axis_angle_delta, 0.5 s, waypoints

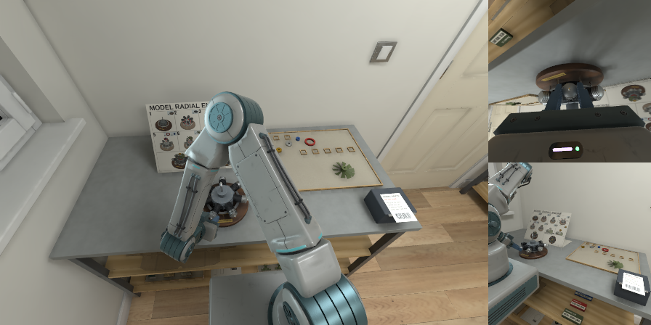R 386 227 57, 66 -30 -69, 43 90 2, 29. Base. Head -5 48. Camera 2 144 767, 67 -6 -74, -9 -100 0

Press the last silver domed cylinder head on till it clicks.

position: -0.1 0.0 0.5; rotation: 0.38 0.92 0.00 1.6; gripper: 4.4
base: 0.0 0.0 0.0
